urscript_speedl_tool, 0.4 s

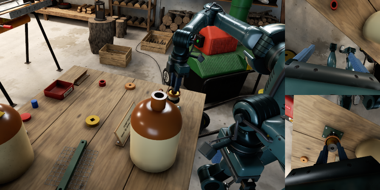R 160 517 791, -1 100 1, 28 1 -96, 29. L 219 466 315, 0 100 0, -10 0 99, 110. Base. Camera 665, 3 58 81, 100 -4 0

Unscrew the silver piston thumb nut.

speedl(in_tool([0.000, 0.001, 0.000, 0.01, 0.00, -2.02]), a=5) # right
rq_move(219) # right
speedl(in_tool([0.000, 0.000, 0.000, 0.00, 0.00, 0.00]), a=5) # left
rq_move(0) # left
set_base([0.000, 0.000, 0.000])
